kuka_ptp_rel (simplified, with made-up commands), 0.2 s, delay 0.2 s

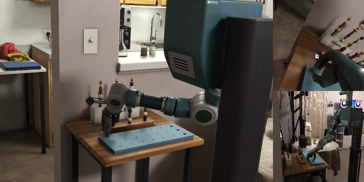R joints 24 0 -52 83 -18 -82 68, 524 82 42, 5 -1 -100, 96 -26 5, 19, tips 15 30 124, 23 64 125, 6 64 125, -10 40 66, -21 39 59. Torso joints 837. Base. Camera -636 640 574, 83 -49 -26, -50 -86 5

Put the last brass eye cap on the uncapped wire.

PTP_REL {A1 -0.01, A2 -0.04, A3 -0.02, A4 -0.16, A5 -0.05, A6 0.12, A7 0.07}
GRIP(17.2)
SET_thumb({thumb_x -0.4, thumb_y -0.5, thumb_z 0.7})
SET_index({index_x 0.5, index_y -0.1, index_z -0.2})
SET_middle({middle_x 0.0, middle_y 0.3, middle_z 0.9})
SET_ring({ring_x 0.0, ring_y 0.1, ring_z 0.5})
SET_little({little_x -0.6, little_y 0.0, little_z 0.6})
